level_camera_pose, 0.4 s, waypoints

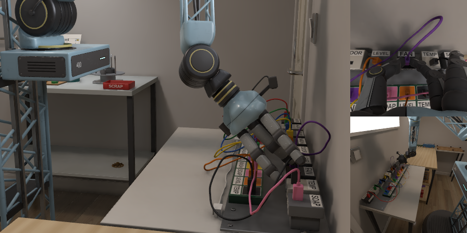R 248 302 945, 71 67 -21, -25 -4 -97, 7, tips 0 -20 176, 30 108 170, 0 11 178, -30 95 176. Base. Camera 394, 0 22 97, 100 0 0
R562576486571567479475496403007t500500500i500500500m500500500r500500500 B500500500

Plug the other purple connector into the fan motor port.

R562576486571567479475496403000t500518493i500501499m500473486r500503499
